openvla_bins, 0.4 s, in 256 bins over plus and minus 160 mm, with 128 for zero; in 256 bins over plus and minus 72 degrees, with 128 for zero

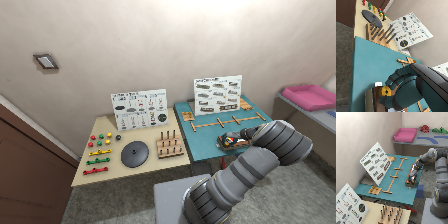R 371 193 700, 0 72 69, -80 -41 44, 22, tips 14 21 105, 21 56 105, 5 57 106. Base. Head -10 44. Camera 695, 0 -72 -69

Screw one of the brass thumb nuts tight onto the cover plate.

128 129 128 127 76 79 43 127 133 128 127 124 128 128 123 127 128 128 128 128 128
